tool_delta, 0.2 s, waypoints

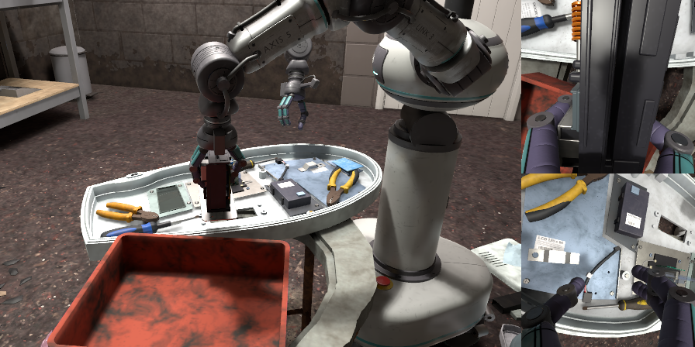R 74 325 920, -7 86 -51, -71 -40 -58, 38, tips 0 -25 96, 8 24 97, -8 24 97. L -66 292 580, -6 98 18, 98 3 18, 30, tips 0 21 95, 8 -19 96, -8 -22 96. Camera 940, 0 44 90, 100 0 0

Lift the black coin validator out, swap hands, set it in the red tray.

R492485498510497484501t500500500i500500501m500500500 L486498496503500484485t500465478i500527489m500531486
